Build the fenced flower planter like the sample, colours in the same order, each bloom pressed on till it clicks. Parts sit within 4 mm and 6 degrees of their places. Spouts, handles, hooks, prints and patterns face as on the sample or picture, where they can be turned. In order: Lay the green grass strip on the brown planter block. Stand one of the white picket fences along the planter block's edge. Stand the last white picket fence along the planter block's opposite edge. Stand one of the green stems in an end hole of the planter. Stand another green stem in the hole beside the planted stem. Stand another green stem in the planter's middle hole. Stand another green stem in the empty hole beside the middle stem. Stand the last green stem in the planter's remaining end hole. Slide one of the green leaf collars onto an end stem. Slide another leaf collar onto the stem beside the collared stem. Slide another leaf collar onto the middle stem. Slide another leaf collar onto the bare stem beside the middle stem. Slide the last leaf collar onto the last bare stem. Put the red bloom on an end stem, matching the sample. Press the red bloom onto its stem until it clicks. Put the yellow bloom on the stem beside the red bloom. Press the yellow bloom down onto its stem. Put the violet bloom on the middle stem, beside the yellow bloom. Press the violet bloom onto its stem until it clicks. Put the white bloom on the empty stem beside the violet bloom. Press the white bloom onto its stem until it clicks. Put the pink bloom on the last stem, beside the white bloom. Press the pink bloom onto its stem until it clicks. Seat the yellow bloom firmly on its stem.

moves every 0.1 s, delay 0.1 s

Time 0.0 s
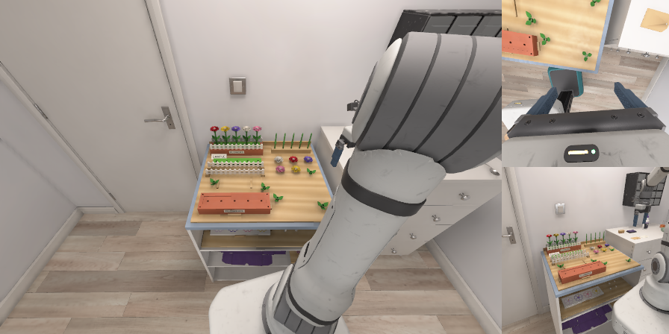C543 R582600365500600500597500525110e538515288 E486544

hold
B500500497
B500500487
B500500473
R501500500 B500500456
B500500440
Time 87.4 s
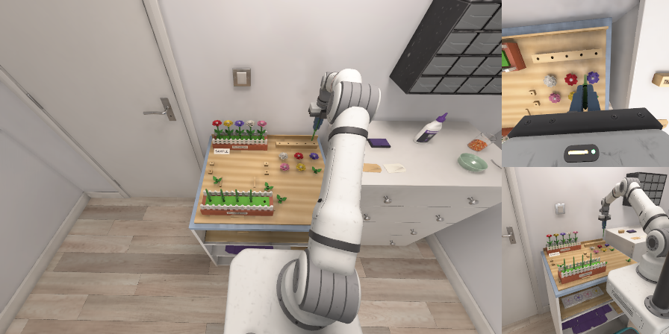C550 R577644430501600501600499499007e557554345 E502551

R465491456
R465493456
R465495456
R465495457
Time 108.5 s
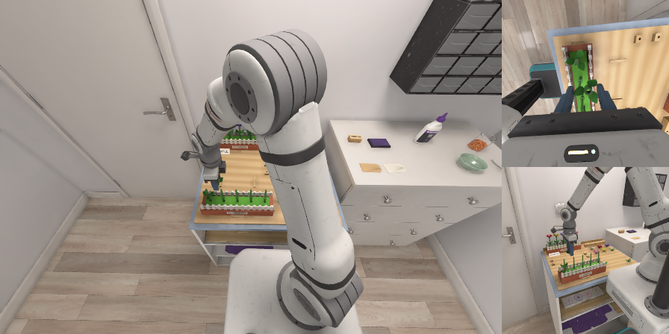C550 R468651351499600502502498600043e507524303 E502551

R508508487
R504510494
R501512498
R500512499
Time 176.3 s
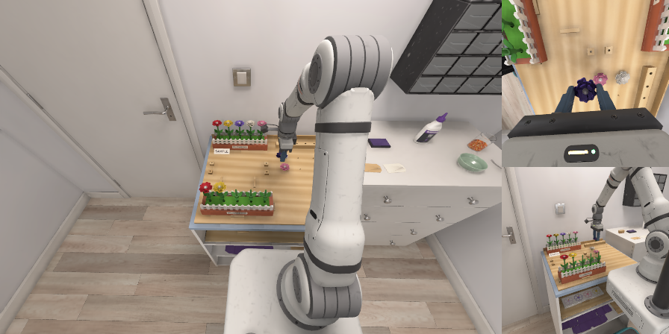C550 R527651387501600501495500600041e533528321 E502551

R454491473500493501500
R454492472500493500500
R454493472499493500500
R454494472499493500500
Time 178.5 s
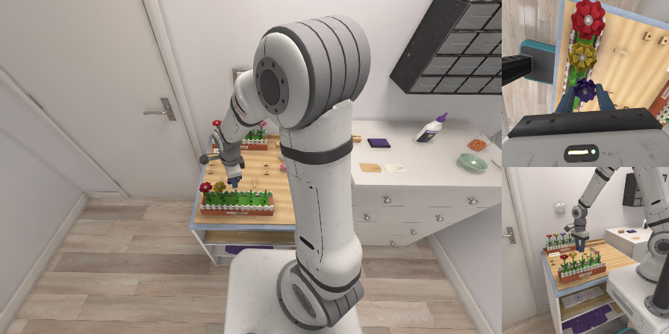C550 R484649352499600501470499595040e516520301 E502551

R502509494
R500510499
R500509500
R501505499500500500497
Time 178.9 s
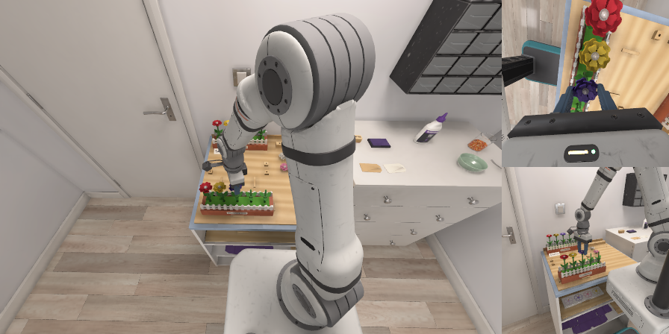C550 R485653350499600500470500595046e515521302 E502551

hold
R500502500
R500502500500500500497
R500501500500500500507
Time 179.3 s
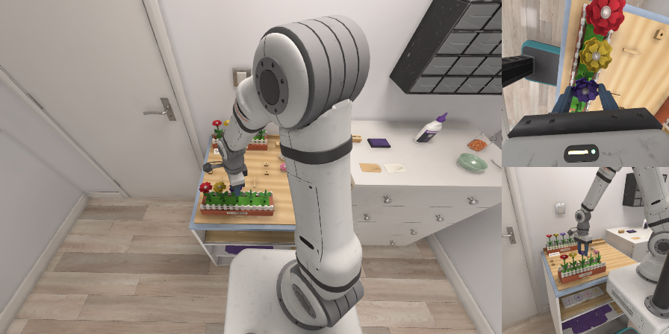C550 R485654350499600500470500595049e515521303 E502551

R500501500500500500507
hold
R500501500500500500507
R500501500500500500510
R500501500500500500508
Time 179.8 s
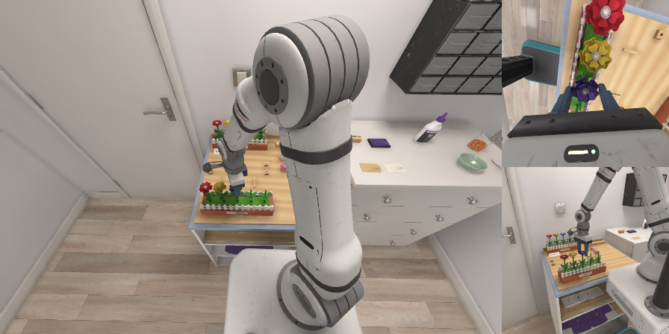C550 R485654350499600500470499595059e515521303 E502551

hold
R500500500
hold
hold
hold
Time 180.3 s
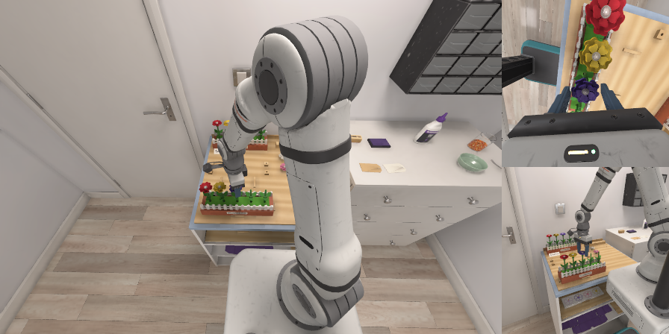C550 R485654350499600500470499595058e515521303 E502551

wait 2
R500494500
R500488500
R500485500
R500487500
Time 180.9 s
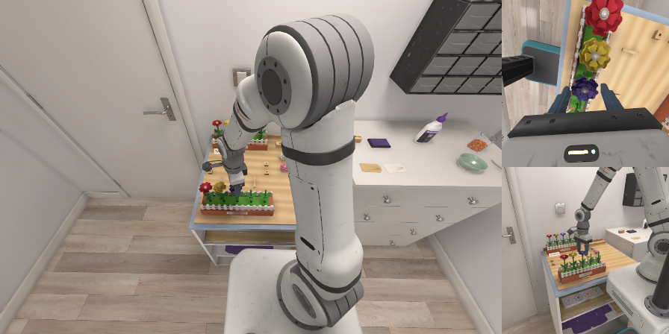C550 R485650350499600500470499595058e516520300 E502551

R499492500
hold
R500500500
R500500500500500500460
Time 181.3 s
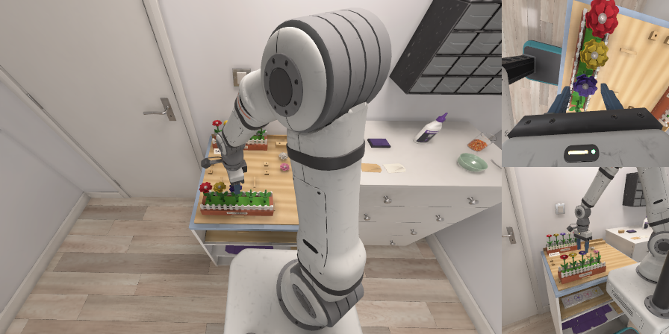C550 R485648350499600500470499595058e517519299 E502551

R500500500500500500460
R500500500500500500460
R500500500500500500460
R500500500500500500466
hold
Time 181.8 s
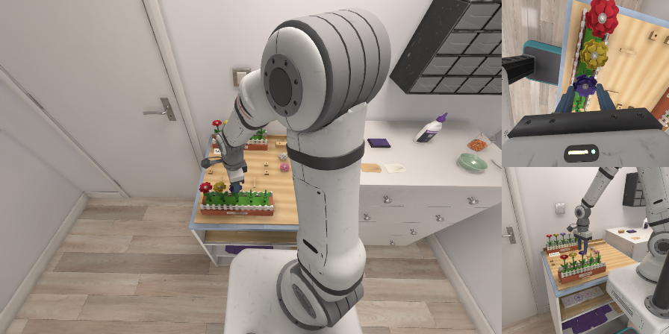C550 R485648350499600500470500595032e517519299 E502551

hold
hold
R500501500
R500505500
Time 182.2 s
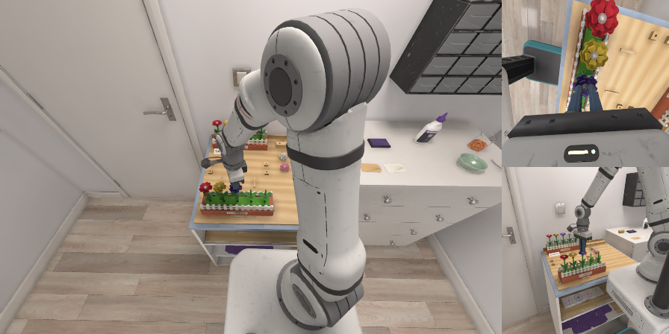C550 R485649350499600500470499595012e517519299 E502551

R500510500
R500512500
R501515499
R501515499
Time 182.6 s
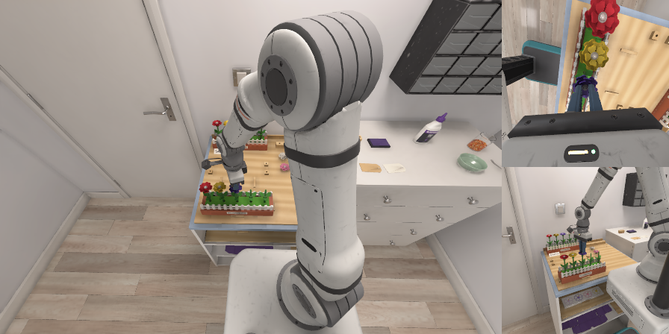C550 R484650350499600501470499595012e516520301 E502551

hold
R500515500
hold
hold
hold
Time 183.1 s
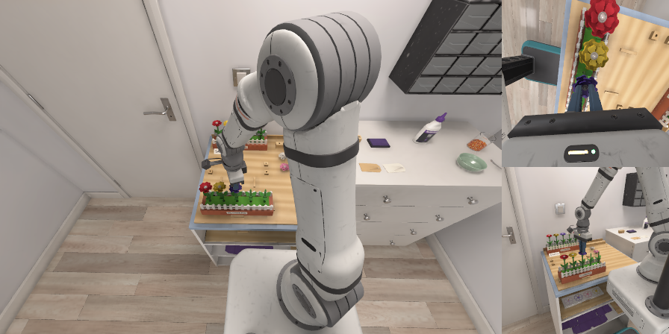C550 R484650351499600501470499595012e516520301 E502551

R501516499
R501517499
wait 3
R500510499
R500503499
R500492500
R503481503500500500540
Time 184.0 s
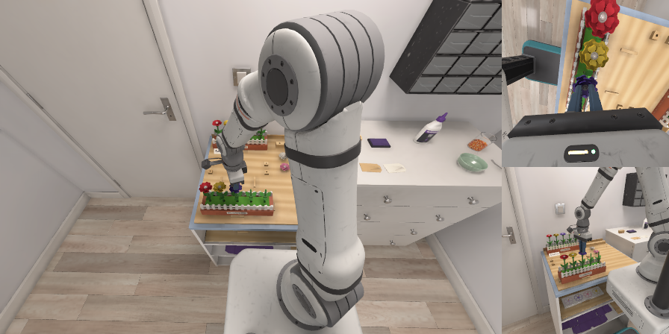C550 R485649350499600500470500595012e517519299 E502551

R514480516500504500540
R525489530500507500540
R531502540500509500540
R533510541500509500533
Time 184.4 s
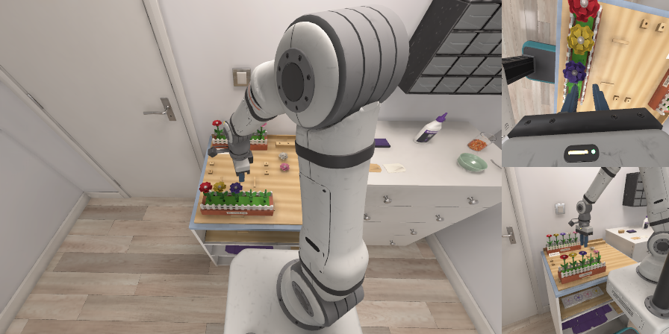C550 R493644360499600500478500598036e521520301 E502551

R534513540500510500500
R534515541500510499500
R533517542501510499500
R532518541501509499500
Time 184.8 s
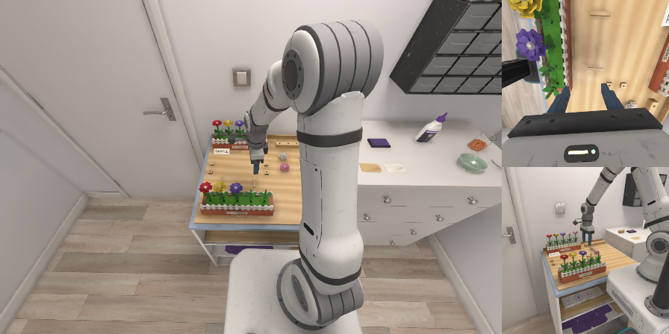C550 R509651380499600500494500600060e525526315 E502551

R533518540500509500500
R533519539500509500500
R532520539501510499500
R532520539501510499500
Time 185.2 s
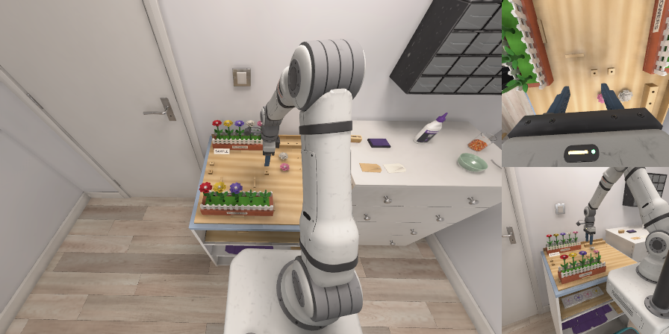C550 R521658395499600500506500600060e530535329 E502551

R532521539501509500500
R532522539500509500500
R531523538500509499500
R530524538501509499500
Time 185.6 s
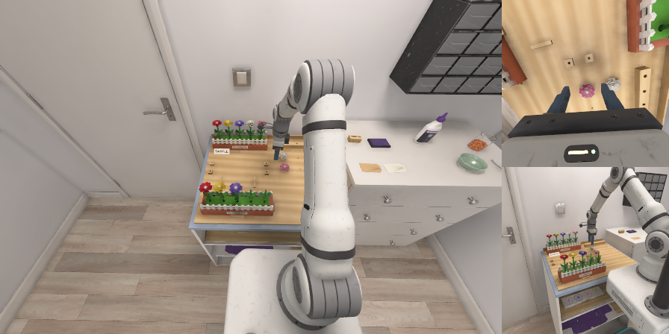C550 R534667411500600500520501598060e536547342 E502551

R527524535501509500500
R524524530501508500500
R517520520500506499500
R510515512500504499500
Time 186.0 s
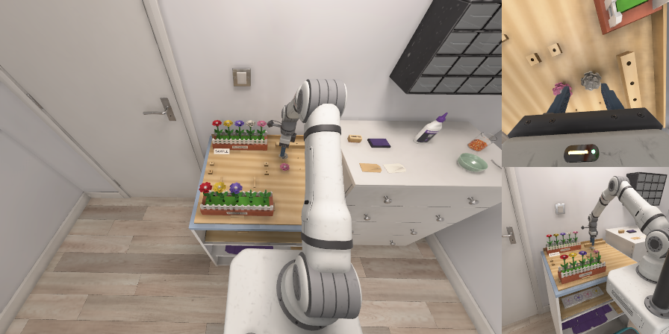C550 R544677424500600499531500595060e542561351 E502551

R504507505501502500500
hold
hold
hold
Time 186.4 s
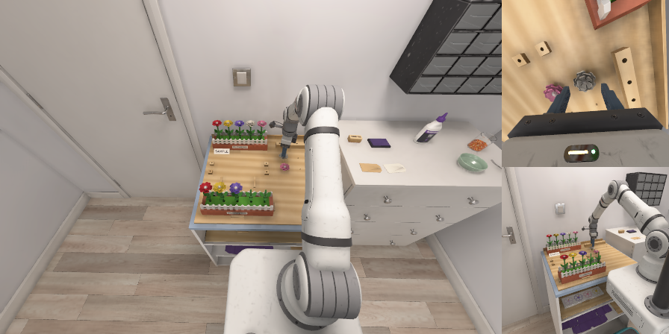C550 R545679425500600500532500595060e542563353 E502551

hold
hold
R500500500
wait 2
R499505500
R499510500
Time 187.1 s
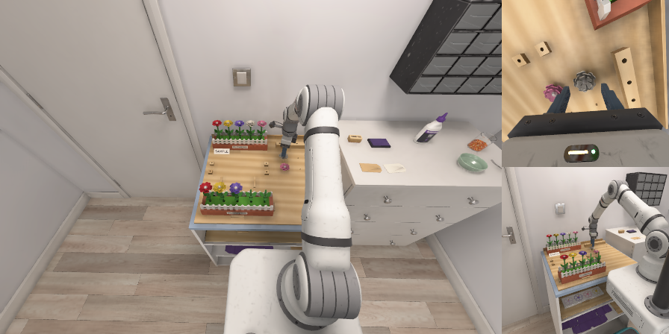C550 R545680425500600500532500595060e542563353 E502551

R499517500
R499520500
R499518499
R499512499500500500497
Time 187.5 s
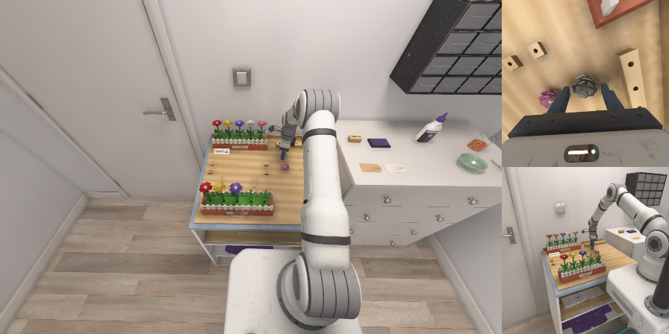C550 R545687425500600500532500595060e542568355 E502551

R500507499
R500503500
R500501500500500500497
hold
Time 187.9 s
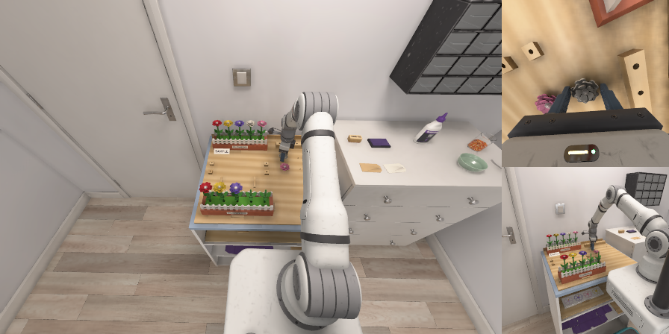C550 R545689425500600500532500595054e542569356 E502551

R500500499500500500497
hold
R500499500500500500497
hold
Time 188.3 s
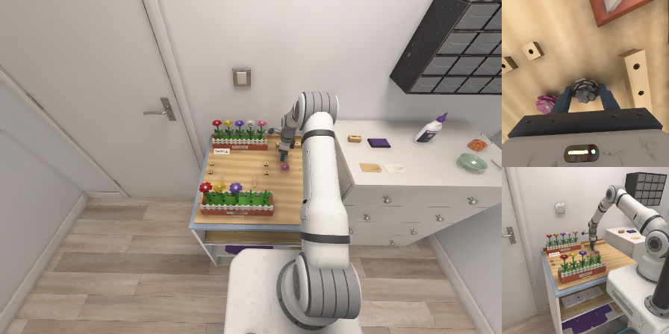C550 R545689425500600500532500595050e542569356 E502551

hold
R500500500500500500497
hold
R500499500
R500492500500500500497
R499483499
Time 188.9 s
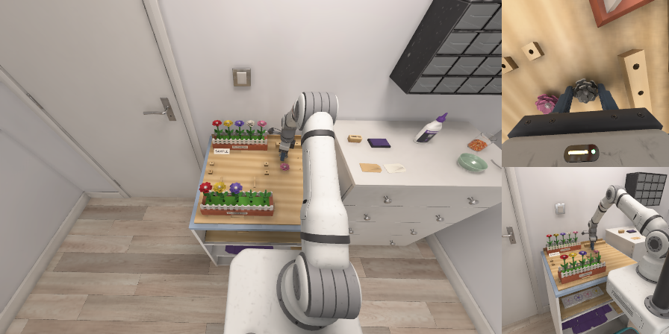C550 R545689425500600500532500595047e542569355 E502551

R494471492500496500500
R488464483500492500497
R481463474500490500500
R476467467500490500500
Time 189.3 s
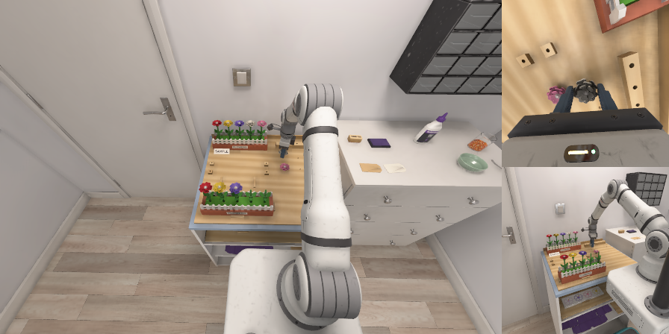C550 R540675419500600500523500597045e539556348 E502551

R472471463500490500497
R470474460500490500500
R470477459499489500500
R470479459499489500500
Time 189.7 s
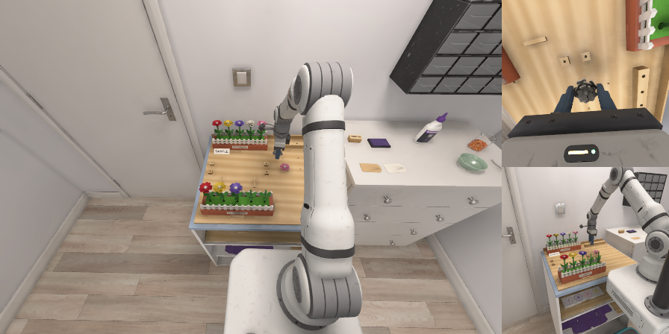C550 R528663402500600501508499600043e533541336 E502551

R470480459499489500497
R469481458500489500500
R469483458500490500500
R468484458499490500500
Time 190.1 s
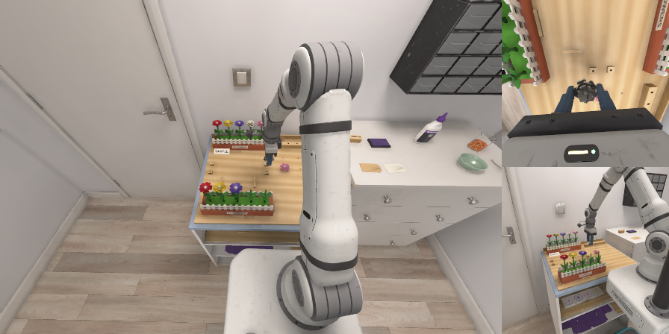C550 R517656387501600501494499600042e527530322 E502551

R468485458499489500500
R469485458499489501497
R470487460500490501500
R473491464500491500500
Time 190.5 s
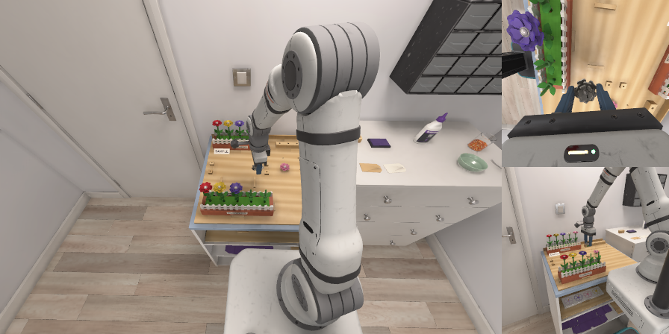C550 R504650369500600501479499598041e523522308 E502551

R479495473499493500500
R487498482499496500500
R494500492
R498500497
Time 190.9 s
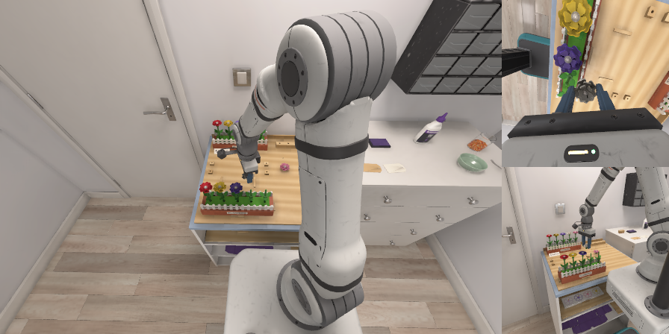C550 R496648359501600501471500596040e521520303 E502551

hold
hold
hold
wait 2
R504501493500499500500
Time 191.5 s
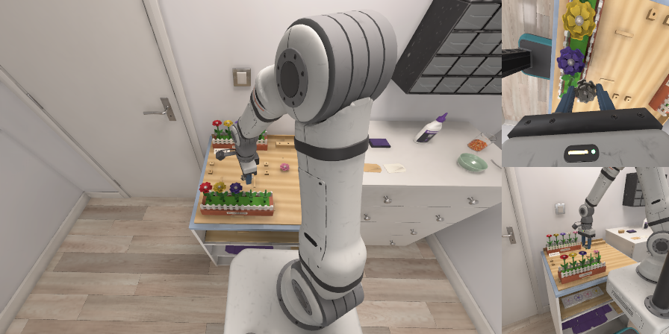C550 R496649358500600500471500596040e521520303 E502551

R507502485501499500500
R509503479
R509504479502499500500
R506507486
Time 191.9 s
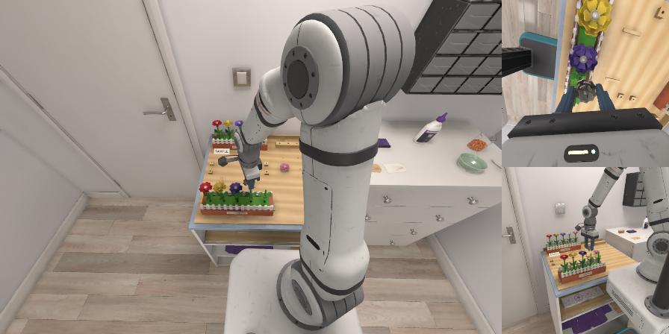C550 R500650350500600503469498595041e523518299 E502551

R503509494500500500500
R500510499
R500509500
R500505499500500500497
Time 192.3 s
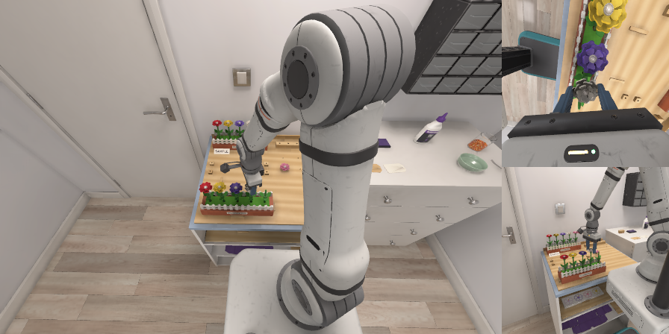C550 R500654350500600502470498595047e522519300 E502551

hold
hold
R500501500500500500497
R500501500500500500507
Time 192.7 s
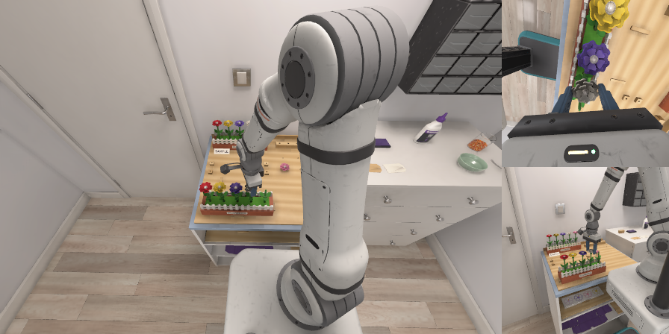C550 R500654349500600502469498595049e522519301 E502551

hold
R500500500500500500507
hold
R500501500500500500507
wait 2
R500500500500500500510
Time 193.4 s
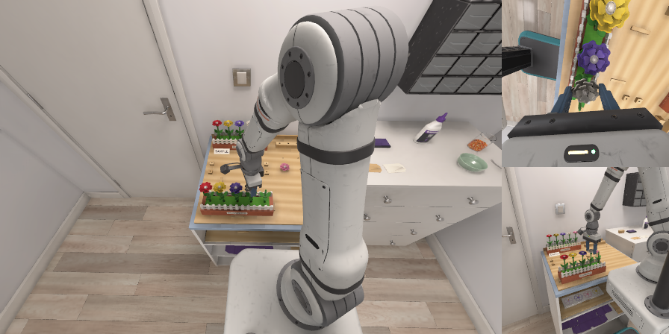C550 R500654349501600502469498595050e522519301 E502551

R500500500500500500508
hold
R500500500
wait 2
R500494500
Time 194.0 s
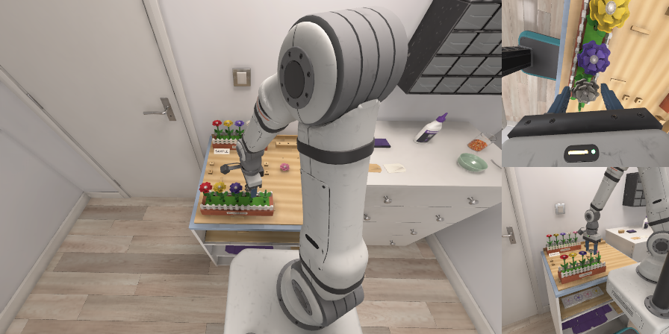C550 R500654349501600502469498595058e522519301 E502551

R500488500
R500485501
R500487501
hold
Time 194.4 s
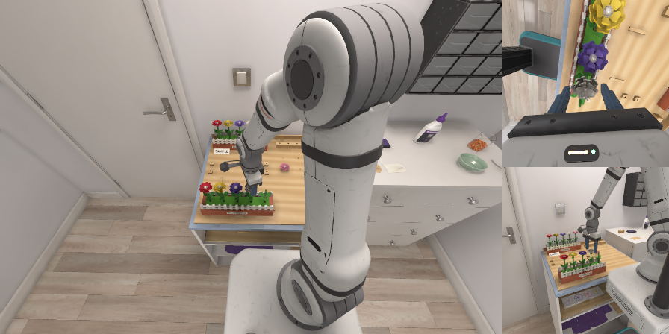C550 R500649350501600502469498595058e524517297 E502551

R500498500
hold
R500500500500500500460
R500499500500500500460
R500499500500500500460
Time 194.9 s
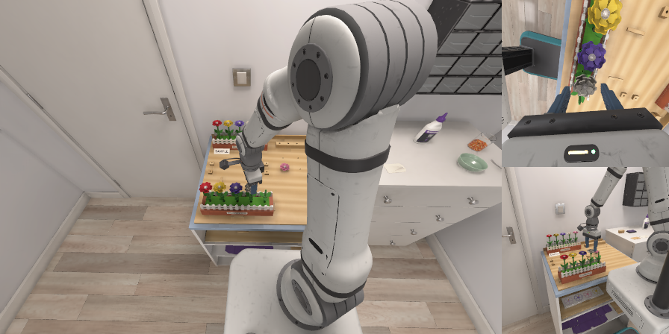C550 R500648350501600502469498595058e524517297 E502551

hold
R501500500500500500463
hold
hold
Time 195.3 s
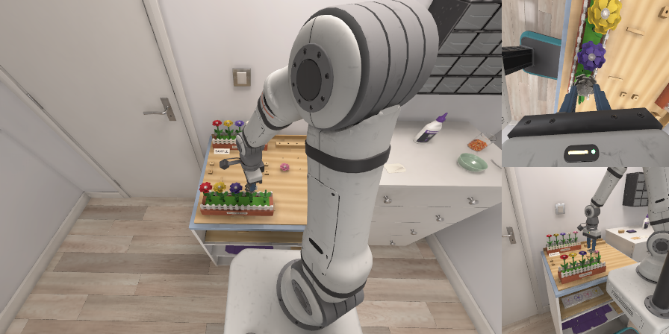C550 R500648350501600502469498595022e524517297 E502551

hold
hold
hold
R500503500
R500508500
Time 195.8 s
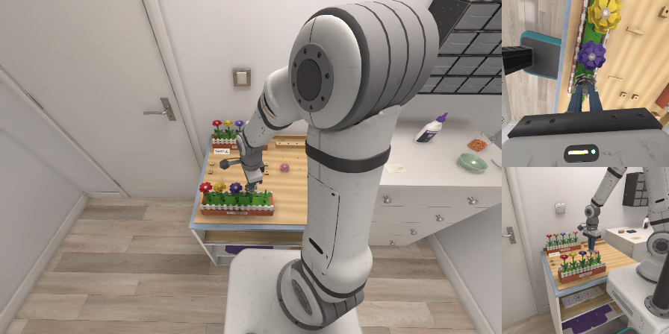C550 R500649350501600502469498595012e524517297 E502551

R500512500
R500513500
R500515499
R500515499500500500500
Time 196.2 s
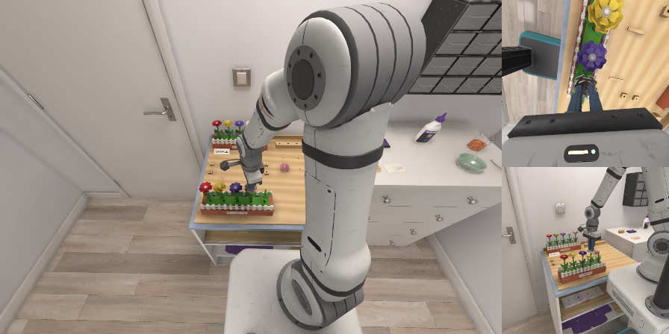C550 R500650351500600503469498595012e523518299 E502551

hold
hold
R500515500
hold
hold
